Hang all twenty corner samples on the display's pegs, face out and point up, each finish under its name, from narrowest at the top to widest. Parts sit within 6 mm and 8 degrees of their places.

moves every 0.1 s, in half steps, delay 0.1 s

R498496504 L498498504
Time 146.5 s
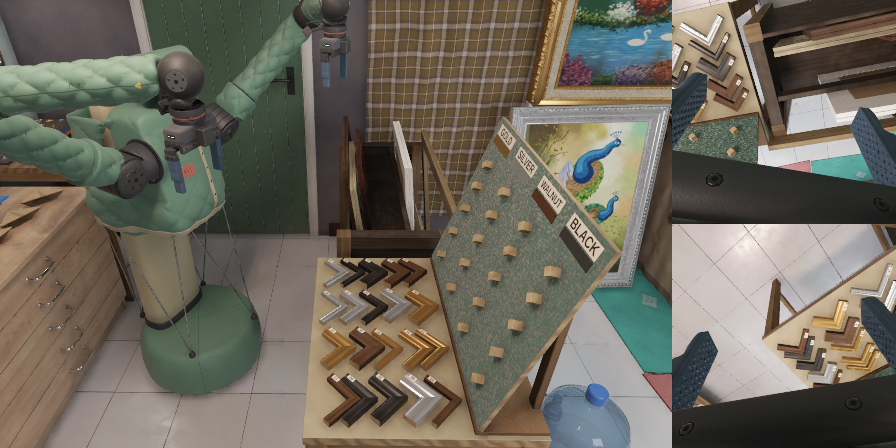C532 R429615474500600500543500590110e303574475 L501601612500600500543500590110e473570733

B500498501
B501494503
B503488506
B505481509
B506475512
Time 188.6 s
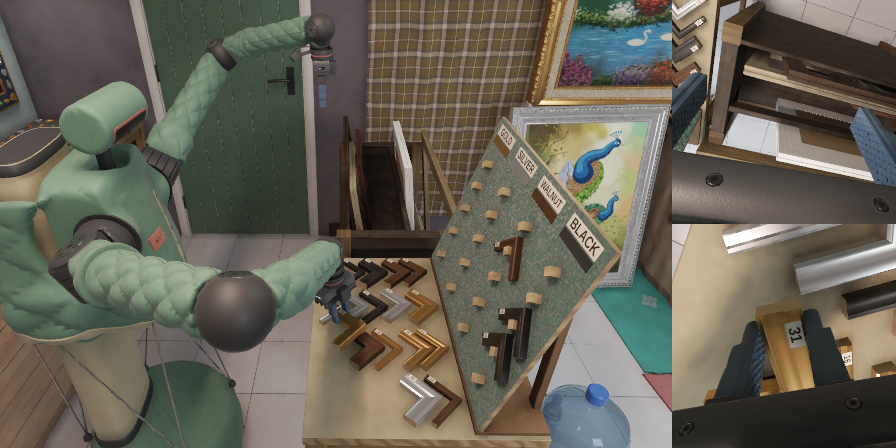C532 R504728487516599501571488570030e464618377 L490618619500600500495500600110e394597692

R491498449499506498500 B502510513
R489498446498506501500e472514461 B502511513
R490498443498506501500 B502512513
R487498443500506500500 B502512514
R487496443500506500500 B502512514
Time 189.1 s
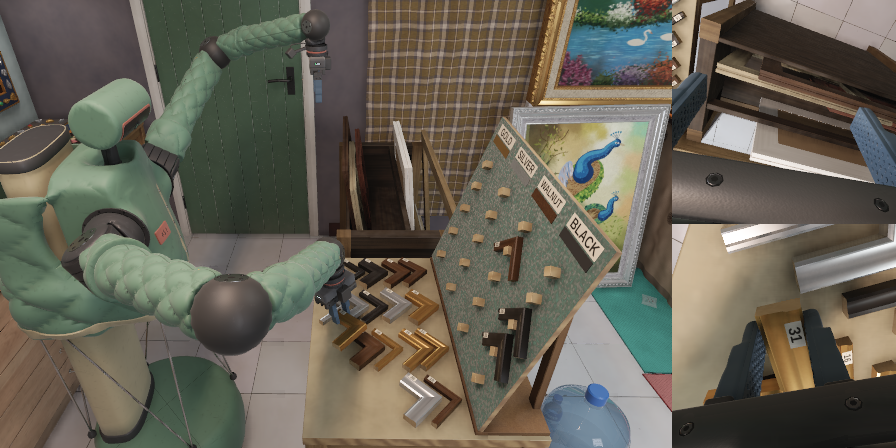C532 R505728487516599500571489570030e462620378 L485618632500600500490500600110e386597701

R487498438500506500500 B502513515
R489498437500506500500e459522450 B502514516
R489496437500506500500e457524451 B503514516
R488498435500506500500e455522450 B503514516
R488498435500506500500e453522451 B502514516
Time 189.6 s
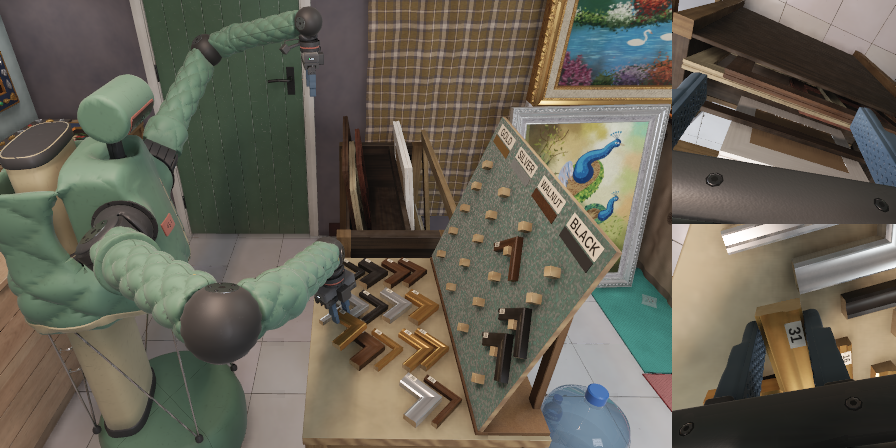C532 R505728487516599500571488570030e458624377 L479618648500600500484500599110e376597710

R487498434498508501500e453526451 B502514517
R486496432497508499500e450528450 B503514517
R486498432499506498500e446526451 B503515517
R487498434500506500500e444528452 B502515516
R487498429500508500500 B502515517
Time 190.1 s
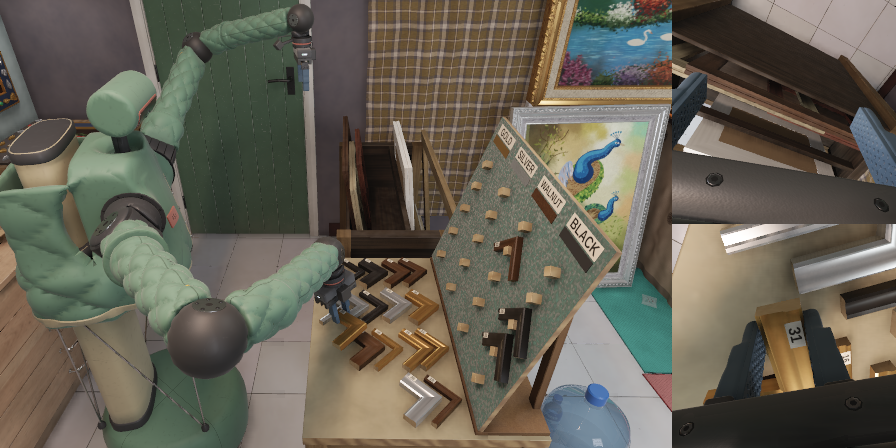C532 R505728487516599500571488570030e452631376 L472618664500600500478500598110e365597720

R486496432500508500500 B503515518
R487496434498506501500 B503514517
R488498431498506501500 B502515517
R487498434499506498500 B502515517
R486496436499508498500 B502514517
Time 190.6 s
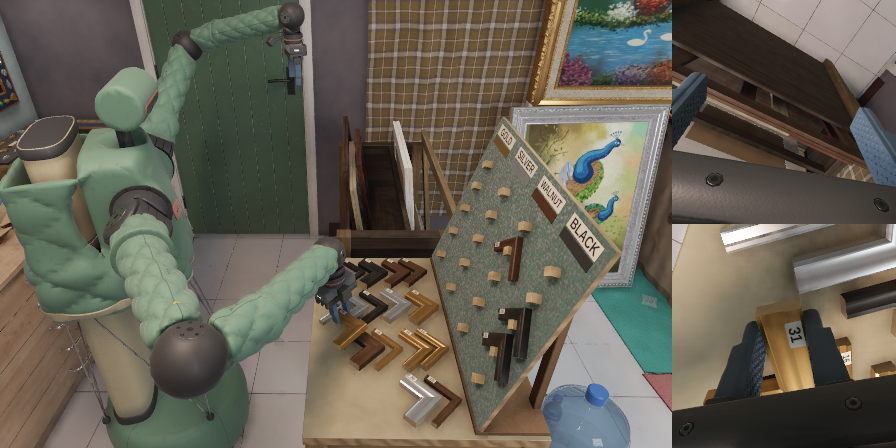C532 R505728487516599500570488570030e441646376 L461618682500600500471500596110e350597731

R488496435500508500500 B503514516
R488498435500506500500 B503514516
R487500438498506501500 B502514516
R487498438498506501500 B502514516
R488496440499506498500 B502513515
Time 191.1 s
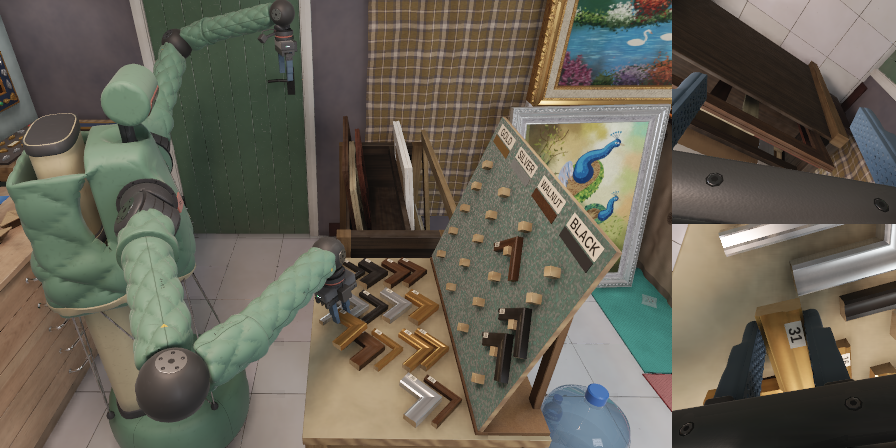C532 R505728487515599500571489570030e431665380 L452618697500600500465500594110e337597739

R489496442499506498500 B502513515
R488498444498506501500e451548487 B502512514
R489498446498506501500e451542487 B502512514
R489498449500506500500e450542490 B502511513
R490496450499506498500e454540492 B502511513
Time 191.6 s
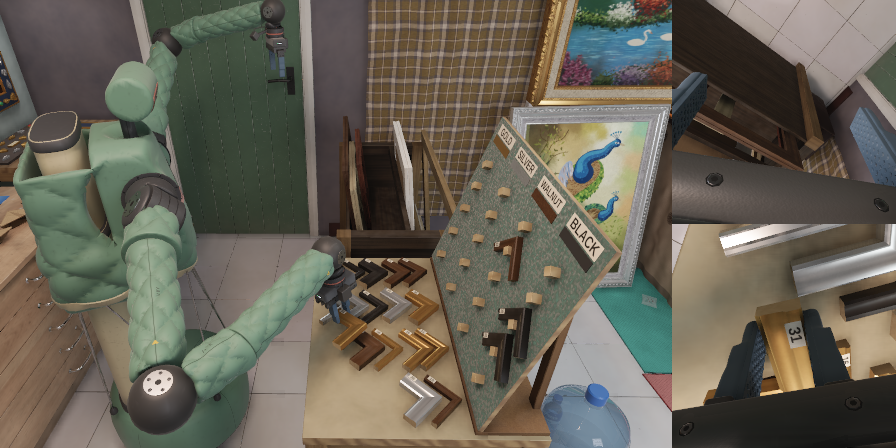C532 R505728488515599500571489570030e421682386 L443618709500600500460500592110e326597745

R490496450e458536495 B502511512
R490496455500504500500e460530495 B502510511
R491496457500506500500 B502509511
R492498458 B502509511
R491498464498502501500 B501508509
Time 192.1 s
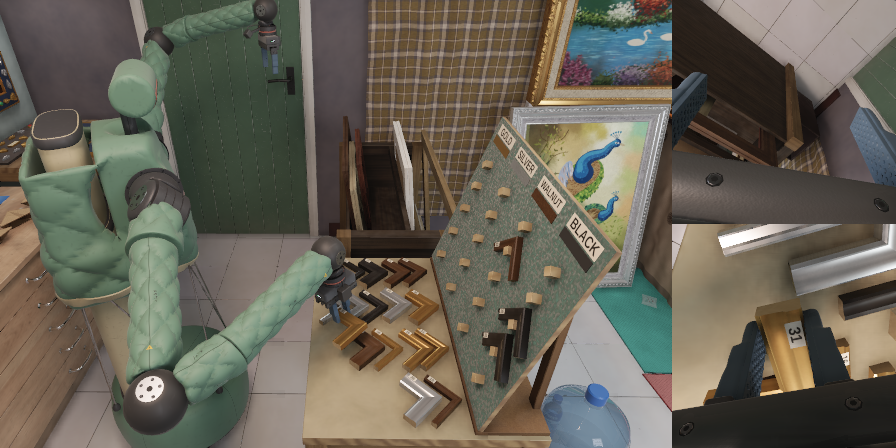C532 R505728488516599500570488570030e414693394 L435618719500600500456500590110e317597749

R493496467500504500500 B501508509
R493496467499504498500 B501507508
R493496472 B501506507
R495498475500502500500 B501506507
R495498480500504500500 B501505506
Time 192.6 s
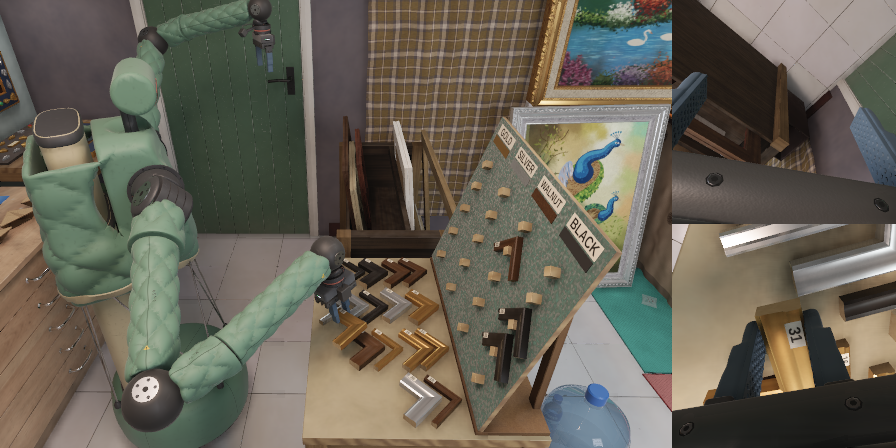C532 R505728488516599500570488570030e410699399 L429618725500600500453500588110e310597752

R494496482 B501504505
R495496484 B501503504
R496496486 B501503503
R497496490500502500500 B500502502
R497496495 B500501502
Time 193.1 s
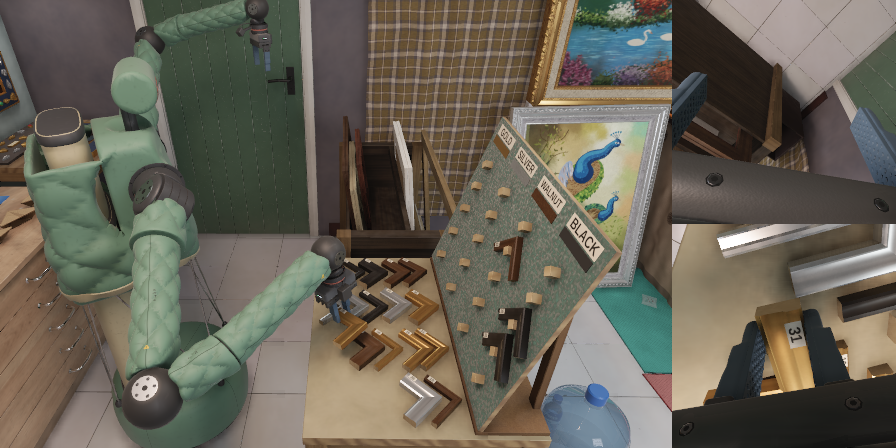C532 R505728488516599500570489570030e409701402 L426618728500600500452500588110e308597754

hold
hold
R497498499
hold
hold
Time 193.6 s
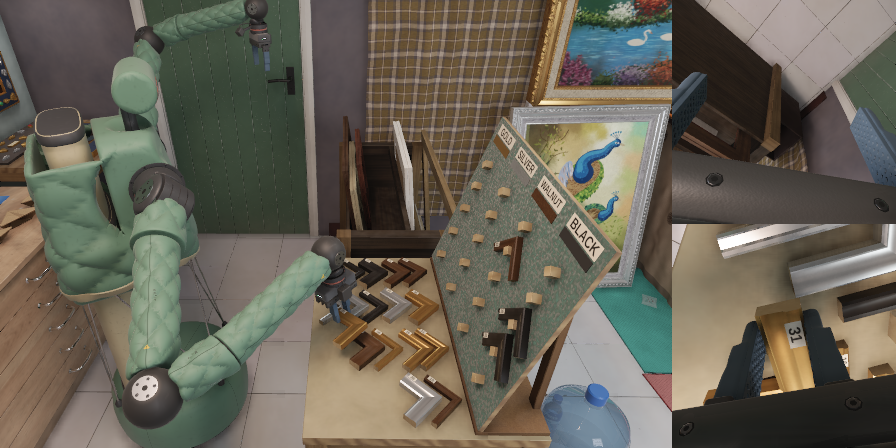C532 R505728488516599500571489570030e408701402 L426618729500600500452500588110e307597754

R514490515500500493500
R532484532501500486500
R553476552499500478500
R571468567499500470500e583446507
R577464573500500468500e586438508
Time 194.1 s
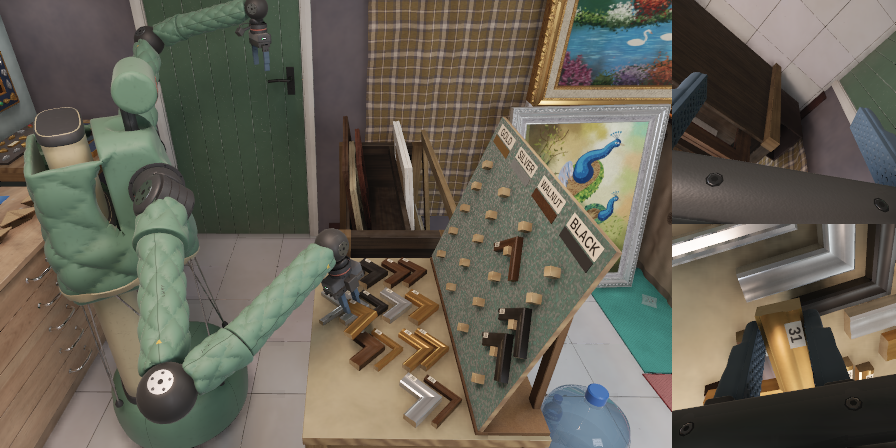C532 R515725496528596500569480570030e416698403 L426618729500600500452500588110e307597754

R577464573500500465500e587430514
R575464574500500465500e590420519
R575464574501498467500e591412526
R575462574501498467500e593402532
R576460576500500465500e596390541
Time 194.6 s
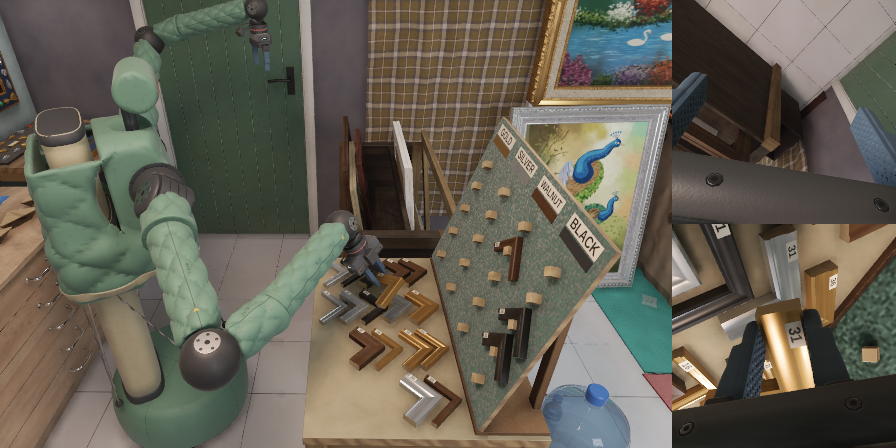C532 R536717516556583500559460570030e439679407 L426618729500600500452500588110e307597754

R575460577500500465500
R574460575499500466500
R574460575499500466500
R573460573501500467500e588404580
R571460574501498467500e583424583
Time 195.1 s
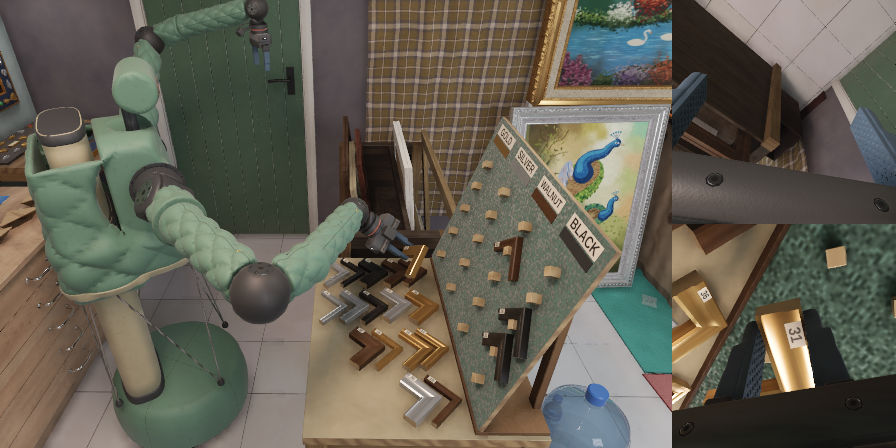C532 R558707537579562499544444570030e464649421 L426618729500600500452500588110e307597754

R574460575499498466500
R573460573499500466500
R570462573500500468500
R558470556501500474500
R542478536501500481500
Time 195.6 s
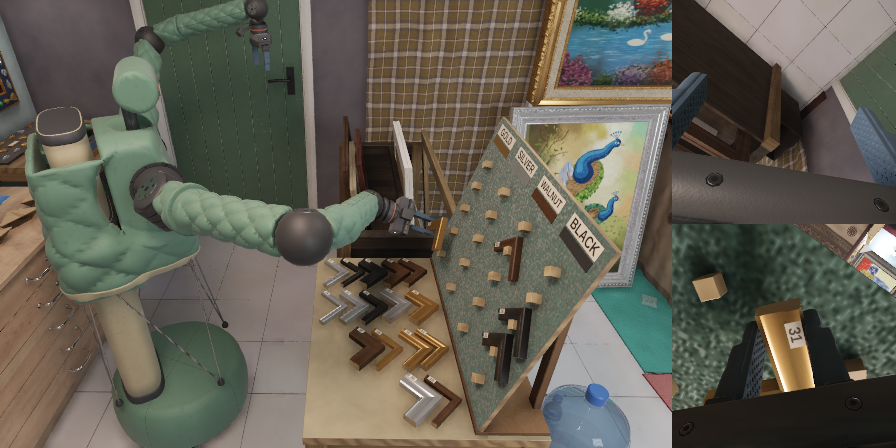C532 R578698556593536500526434570030e484632444 L426618729500600500452500588110e306597754

R521488516500500488500
R504494502
hold
hold
R518502499
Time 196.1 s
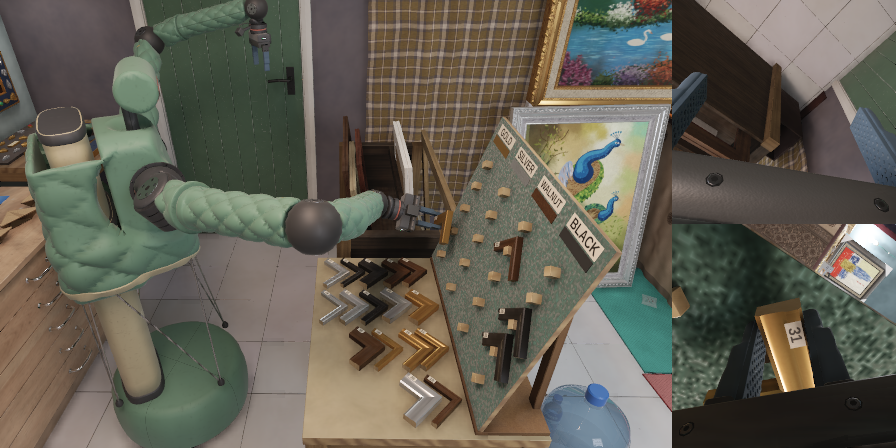C532 R582696560596529500521432570030e489630451 L426618729500600500452500588110e306597754

R537508499
R538510498
R530508499
R517508497
R504506500
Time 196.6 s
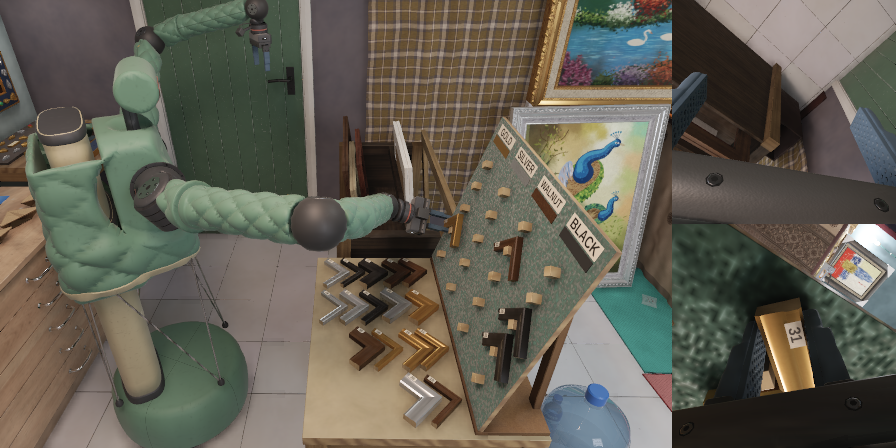C532 R591699559596530500521432570030e491630454 L426618729500600500452500588110e306597754

R499502498
hold
hold
R497498499501500502511
hold
hold
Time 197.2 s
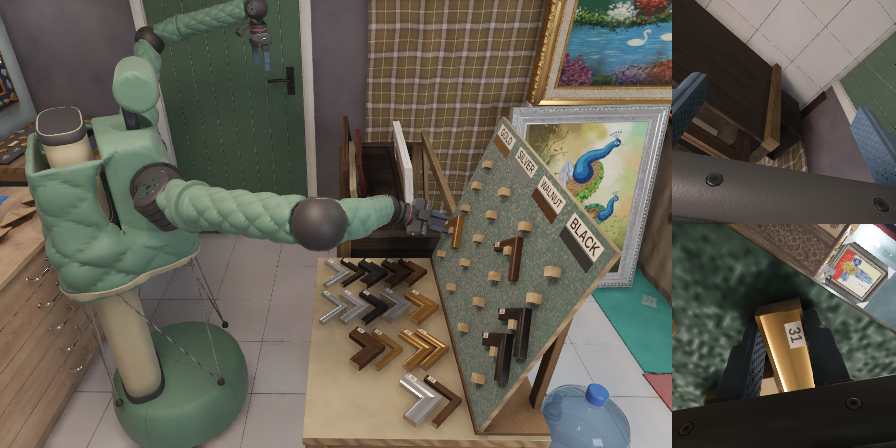C532 R591700560595530500521432570041e491631454 L426618729500600500452500588110e306597754

R499496498
R487492498
R465488500500500504500
R440492500500500516500
R416504503498500529500
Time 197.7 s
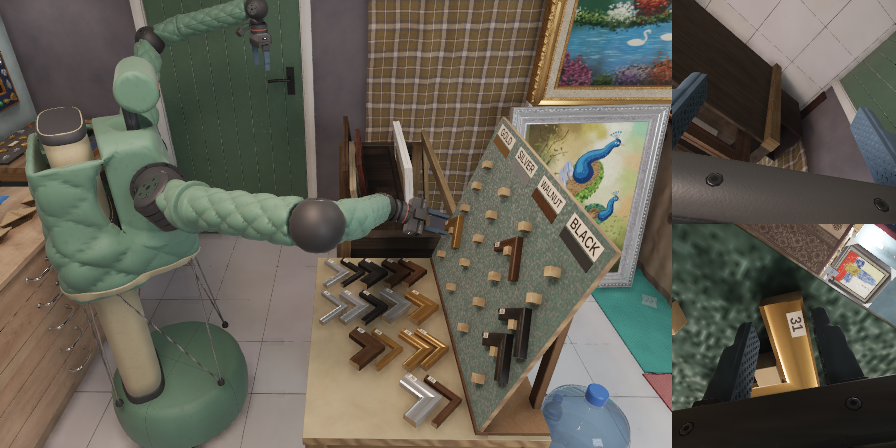C532 R586699559594533500524433570041e490630453 L426618729500600500452500588110e306597754

R407516503500500535500
R404528502499500538500
R404534502499500538500
R400536503500500539500
R400534503500500539500
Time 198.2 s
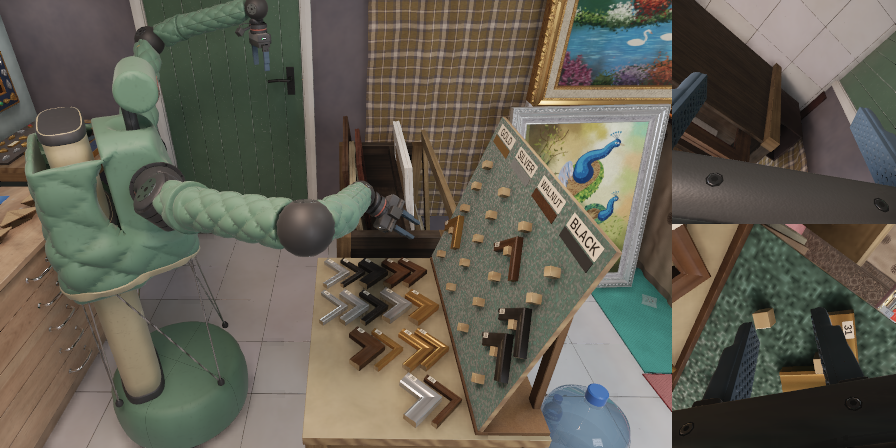C532 R558707560576565500546446570041e484628446 L426618729500600500452500588110e306597754

R400532503500500539500e498498501
R400532503500500539500e500502500
R402532502500500539500e501500502
R400530503500500539500e503498505
R400528503500500539500e504498507
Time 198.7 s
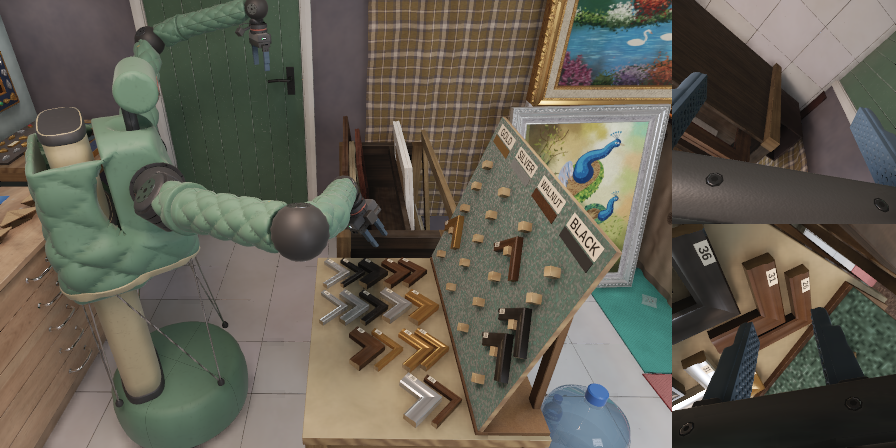C532 R531716561548588500562466571041e482629443 L426618729500600500452500588110e306597754

R397528502500500539500e506502506
R399528501500500539500
R397528502501500541500e508484518
R400526503500498539500e510470524
R411524503500498535500e512484521
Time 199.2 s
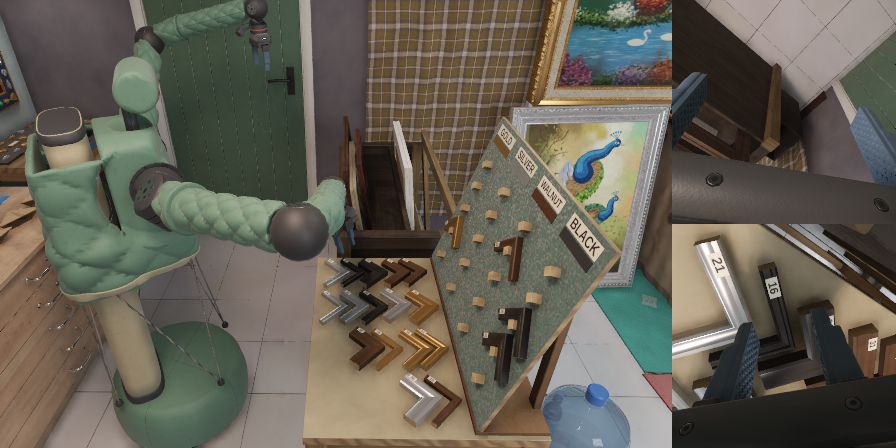C532 R504724562514599500570490571041e482626444 L426618729500600500452500588110e306597754

R437524502499500526500e516500519
R461518500499500519500
R483508498
hold
hold
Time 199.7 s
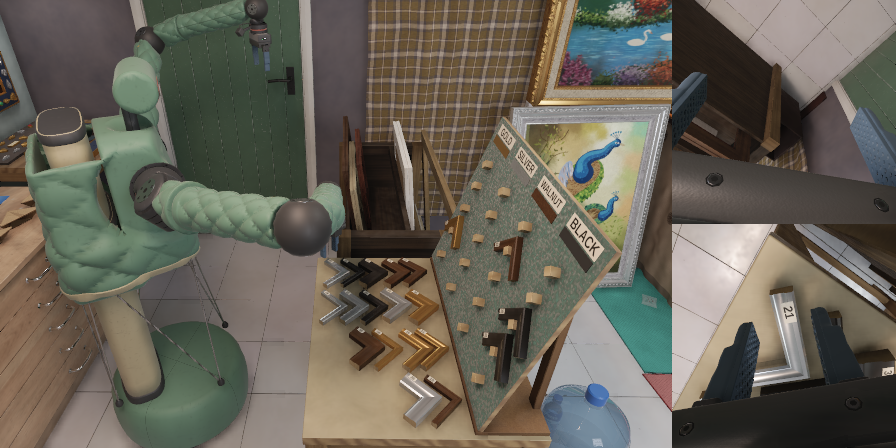C532 R495728562500600500570500571041e484627445 L426618729500600500452500588110e306597754

hold
R500528500500502500492
R500558500500504500500e526482540
R499554498e525478543
R500530500
R499514498
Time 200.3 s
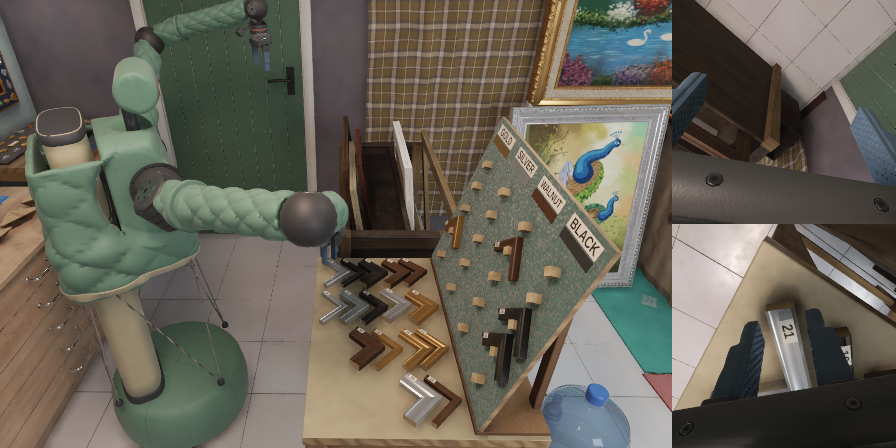C532 R495737563499600500571501570033e487625450 L426618729500600500452500588110e307597754

hold
hold
hold
hold
hold
R497498499500500500467
